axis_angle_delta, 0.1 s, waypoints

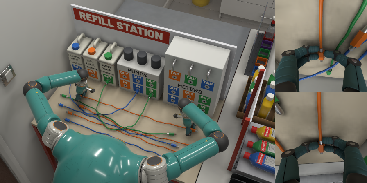R 530 -269 2, 7 -22 -97, 100 6 6, 8, tips 0 -14 128, 12 9 130, -12 13 131. L 511 428 2, 4 23 -97, -100 -2 -4, 10, tips 0 15 129, 12 -11 130, -12 -12 131. Base. Camera -535 -464 1623, 58 28 -77, 40 -92 -3

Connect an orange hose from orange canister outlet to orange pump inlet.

right position: -0.6 0.3 2.3; rotation: -0.29 -0.03 -0.96 0.2; gripper: 0.0; thumb: 0.0 2.4 -1.8; index: 0.0 -2.1 -1.5; middle: 0.0 -2.2 -1.4
left position: -0.8 -0.2 3.0; rotation: -0.19 -0.10 -0.98 0.1; gripper: 0.0; thumb: 0.0 -1.0 -0.5; index: 0.0 0.9 -0.4; middle: 0.0 0.9 -0.5
base: 0.1 0.0 0.0
